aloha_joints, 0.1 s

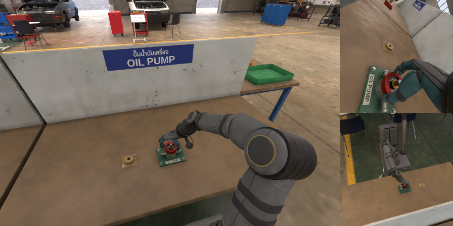R joints 64 25 60 113 19 39 -81, 464 20 866, 0 0 -100, 54 84 0, 58, tips 11 3 104, 20 74 105, 6 73 105. Torso joints 450. Base. Camera 23 136 1435, 76 -20 -62, -25 -97 0
[1.120, 0.443, 1.046, 1.974, 0.331, 0.689, -1.409, 0.72, 0.011, 0.003, 0.104, 0.020, 0.074, 0.105, 0.006, 0.073, 0.105, 0.450, 0.000, 0.000, 0.000]

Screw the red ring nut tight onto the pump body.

[1.047, 0.408, 1.062, 2.013, 0.354, 0.615, -1.331, 0.78, 0.013, 0.000, 0.104, 0.020, 0.078, 0.105, 0.006, 0.078, 0.105, 0.450, 0.000, 0.000, 0.000]
